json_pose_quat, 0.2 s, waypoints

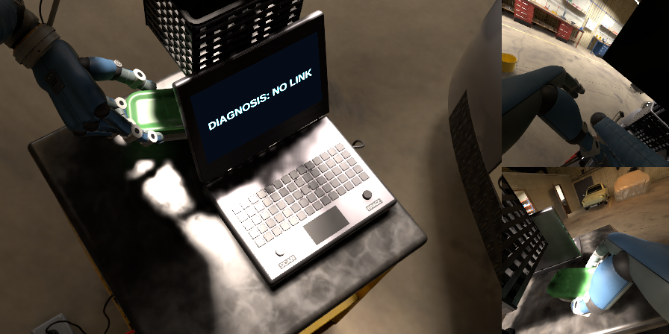R 831 -281 986, 52 -57 -64, -72 -69 3, 62, tips 29 15 198, 26 133 200, 11 72 101, -19 69 90. L 630 80 1267, 54 -67 -51, -76 -65 6, 154, tips 26 17 196, 37 -167 199, 7 -168 200, -22 -169 194. Camera 377 -714 1988, 42 18 -89, 54 -84 8
{"right": {"position": [0.831, -0.281, 0.986], "rotation": [0.178, 0.835, -0.348, 0.388], "gripper": 0.062, "thumb": [0.029, 0.015, 0.198], "index": [0.026, 0.133, 0.200], "middle": [0.011, 0.072, 0.101], "ring": [-0.019, 0.069, 0.090]}, "left": {"position": [0.630, 0.080, 1.267], "rotation": [0.229, 0.796, -0.348, 0.439], "gripper": 0.154, "thumb": [0.026, 0.017, 0.196], "index": [0.037, -0.167, 0.199], "middle": [0.007, -0.168, 0.200], "ring": [-0.022, -0.169, 0.194]}}

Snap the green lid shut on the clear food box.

{"right": {"rotation": [0.178, 0.834, -0.348, 0.389], "gripper": 0.065, "thumb": [0.029, 0.012, 0.198], "index": [0.026, 0.135, 0.200]}}
